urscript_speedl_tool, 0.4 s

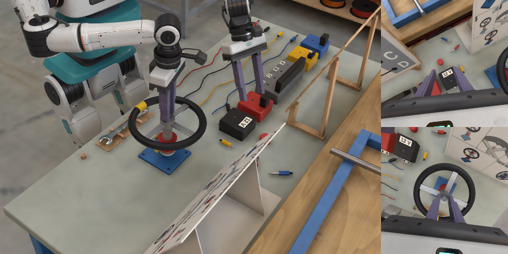R -35 819 936, 0 100 0, -35 0 -94, 26. L 211 838 1055, 23 91 -35, -83 0 -56, 56. Base. Camera 997, 2 68 73, 100 -3 0

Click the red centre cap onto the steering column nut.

speedl(in_tool([0.001, 0.000, -0.001, 0.00, 0.00, -2.00]), a=5) # right
rq_move(203) # right
speedl(in_tool([0.003, -0.004, 0.007, 0.00, 0.00, 0.00]), a=5) # left
rq_move(134) # left
set_base([0.000, 0.000, 0.000])
